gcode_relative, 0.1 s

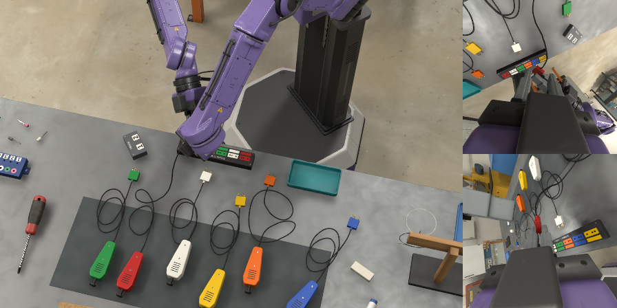R 507 291 116, 24 80 -54, 34 -60 -73, 9. L 539 325 167, -6 -43 -90, 29 -87 39, 35. Camera 908 1184 1755, -24 -43 -87, -86 51 -2

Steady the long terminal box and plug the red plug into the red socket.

T1 G91 G1 X0.3 Y0.9 Z-0.2 A-1.9 B-8.0 C1.0 S0.0
T2 G91 G1 X0.7 Y-0.1 Z1.6 A3.4 B5.8 C5.5 S34.8
